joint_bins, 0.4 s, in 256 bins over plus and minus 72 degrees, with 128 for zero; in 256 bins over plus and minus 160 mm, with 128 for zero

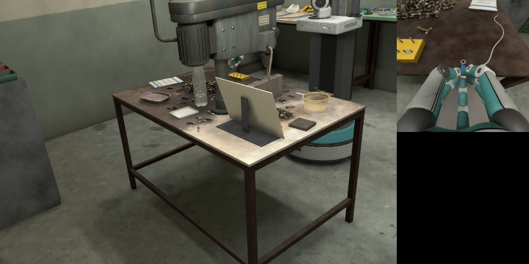R joints 50 63 102 -59 -50 159, 579 -365 21, 86 0 -52, -41 -59 -69, 6, tips 0 -12 146, 12 -4 145, 8 9 146, -5 7 147, -10 -4 146. Torso joints 659. Base. Camera 2238 1587 728, -51 -75 -42, -79 60 -9

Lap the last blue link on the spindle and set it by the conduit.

124 117 141 134 128 125 0 128 128 128 129 128 129 128 128 128 128 128 128 128 129 128 128 128 128 128
